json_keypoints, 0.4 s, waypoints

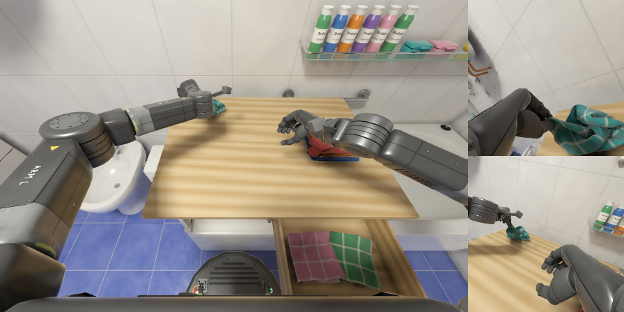R 468 -155 977, 19 45 -87, 97 6 24, 28, tips 15 26 124, 21 68 125, 4 69 125, -13 69 122, -27 71 110. L 724 163 941, 54 16 -82, -70 -46 -55, 0, tips 15 -39 125, 21 -51 126, 4 -47 125, -13 -47 122, -28 -49 110. Base. Head 0 50. Camera 93 -1 1366, 61 0 -80, 0 -100 0
{"right": {"points": [445.4, -208.6, 1082.4, 444.8, -156.5, 971.7, 491.3, -153.4, 983.3], "thumb": [15.2, 25.5, 124.2], "index": [20.9, 68.5, 125.4], "middle": [3.9, 68.6, 125.1], "ring": [-12.9, 69.3, 121.7], "little": [-27.3, 70.8, 109.6]}, "left": {"points": [658.3, 144.0, 1039.6, 716.7, 158.9, 935.3, 730.6, 168.1, 946.4], "thumb": [14.5, -38.8, 125.3], "index": [20.6, -50.8, 125.7], "middle": [3.8, -47.0, 125.3], "ring": [-12.6, -46.6, 122.0], "little": [-27.8, -49.3, 109.6]}, "base": [0.0, 0.0, 0.000], "head": [-0.001, 0.871]}

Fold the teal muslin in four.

{"right": {"points": [445.3, -208.8, 1082.3, 444.7, -156.6, 971.6, 491.2, -153.5, 983.3], "thumb": [15.3, 25.6, 124.3], "index": [20.9, 68.6, 125.4], "middle": [3.9, 68.7, 125.1], "ring": [-12.9, 68.9, 121.7], "little": [-27.4, 70.5, 109.5]}, "left": {"points": [654.3, 142.2, 1076.4, 710.9, 155.2, 971.0, 725.7, 163.3, 981.8], "thumb": [16.1, -54.3, 119.9], "index": [19.8, -40.9, 121.9], "middle": [4.2, -43.6, 123.6], "ring": [-12.6, -47.0, 122.0], "little": [-27.7, -49.3, 109.7]}}
